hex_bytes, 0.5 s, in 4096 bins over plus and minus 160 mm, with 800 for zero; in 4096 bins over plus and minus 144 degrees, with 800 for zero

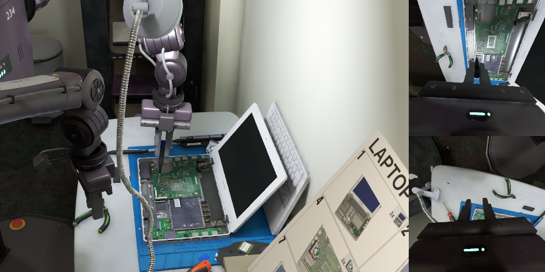R -194 766 788, 0 100 0, -47 0 88, 26. L -70 767 987, -9 99 -11, 99 10 7, 11. Base. Camera 916, 2 59 81, 100 -4 0

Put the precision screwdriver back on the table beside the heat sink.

7DE8287FA7F47F3830C268517587E383F7C1561FFF800800800
